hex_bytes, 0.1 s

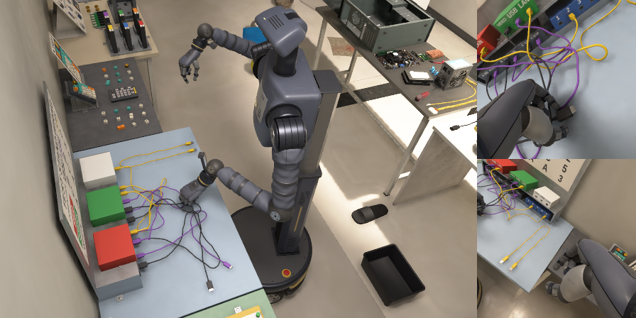R -160 1134 1520, 9 98 -17, -84 -1 -54, 12, tips 15 27 125, 15 66 126, 6 43 74, -10 40 66, -21 39 59. L -136 1405 1033, -3 100 6, 90 0 44, 18, tips 15 -24 124, 15 -70 125, 7 -43 74, -10 -40 66, -21 -39 59. Base. Camera 1423, 4 74 67, 100 -5 0

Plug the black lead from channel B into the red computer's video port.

800800800800800800DF78008008008008008008008008008008008008008008008067F98048058007F2D25800800800800800800800800800800800800800800800800800800
